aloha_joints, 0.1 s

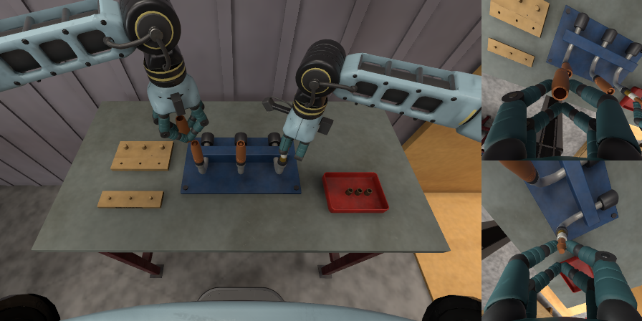R joints 85 41 -89 107 -94 89 -87, 447 -127 183, 0 0 -100, 89 -46 0, 6, tips 18 -11 130, 19 11 130, -19 4 128, -19 -6 128. L joints 97 40 -89 108 -83 93 1, 438 116 264, 0 0 -100, 38 -92 0, 16, tips 19 14 130, 19 -17 131, -19 -5 127, -19 5 127. Torso joints 795. Base. Head 0 57. Camera 125 0 632, 55 0 -84, 0 -100 0
[1.699, 0.691, -1.555, 1.881, -1.446, 1.629, 0.017, 0.14, 0.019, 0.014, 0.130, 0.019, -0.017, 0.131, -0.019, -0.005, 0.127, -0.019, 0.005, 0.127, 1.484, 0.709, -1.556, 1.863, -1.645, 1.549, -1.514, 0.05, 0.018, -0.011, 0.130, 0.019, 0.011, 0.130, -0.019, 0.004, 0.128, -0.019, -0.006, 0.128, 0.795, 0.000, 0.000, 0.000, 0.003, 0.990]

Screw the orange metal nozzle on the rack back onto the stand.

[1.699, 0.691, -1.555, 1.880, -1.446, 1.630, 0.017, 0.01, 0.019, -0.014, 0.113, 0.019, 0.027, 0.097, -0.019, 0.026, 0.102, -0.019, -0.026, 0.102, 1.466, 0.695, -1.538, 1.885, -1.656, 1.560, -0.815, 0.00, 0.018, 0.015, 0.114, 0.019, -0.026, 0.103, -0.019, -0.028, 0.103, -0.019, 0.026, 0.104, 0.795, 0.000, 0.000, 0.000, 0.004, 0.990]
